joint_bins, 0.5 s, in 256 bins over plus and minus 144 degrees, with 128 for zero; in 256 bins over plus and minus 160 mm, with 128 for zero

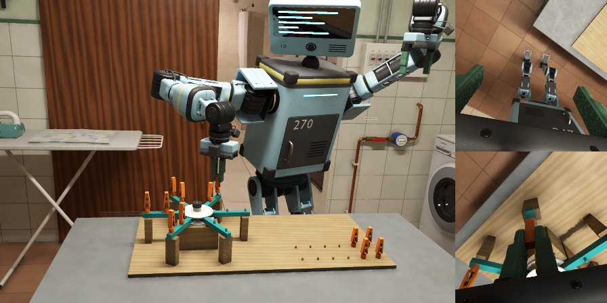R joints 76 109 -70 127 -86 80 -109, 251 -506 1026, 0 0 -100, 79 62 0, 11. L joints 143 28 -85 82 124 -116 63, 404 154 1373, 0 0 -100, 0 -100 0, 110. Torso joints 494. Base. Camera 1293 -1052 1445, -84 47 -27, 47 88 4

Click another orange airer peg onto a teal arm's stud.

127 127 126 128 127 126 128 0 128 128 128 128 128 128 128 255 128 128 128 128
